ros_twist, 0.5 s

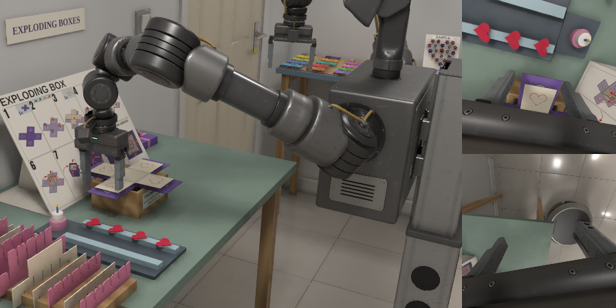R 393 -362 273, 0 0 -100, -95 -32 0, 110. L 578 333 113, 0 0 -100, 100 0 0, 76. Base. Camera -158 1318 653, 37 -86 -36, -91 -42 5

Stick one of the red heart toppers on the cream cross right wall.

right_twist: {linear: {x: 0.000, y: 0.000, z: 0.000}, angular: {x: 0.00, y: 0.00, z: 0.00}}
right_gripper: {position: 0.110}
left_twist: {linear: {x: -0.007, y: 0.053, z: -0.121}, angular: {x: 0.00, y: 0.00, z: 0.00}}
left_gripper: {position: 0.076}
cmd_vel: {linear: {x: 0.000, y: 0.000}, angular: {z: 0.000}}
